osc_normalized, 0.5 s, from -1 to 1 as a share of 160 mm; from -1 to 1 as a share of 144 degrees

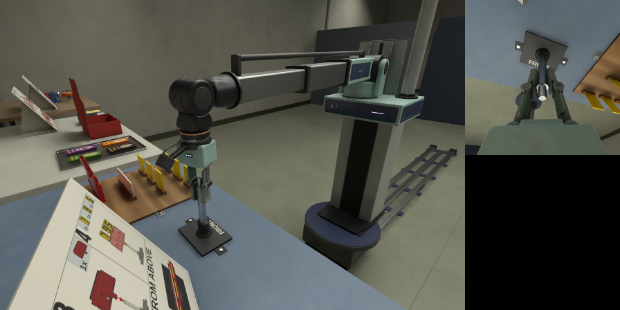R 1043 108 115, 0 0 -100, 36 -93 0, 17. Camera 1286 540 419, -57 -72 -39, -78 63 -3

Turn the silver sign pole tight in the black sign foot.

[0.000, 0.001, -0.002, 0.000, 0.000, -0.403, 1.00]
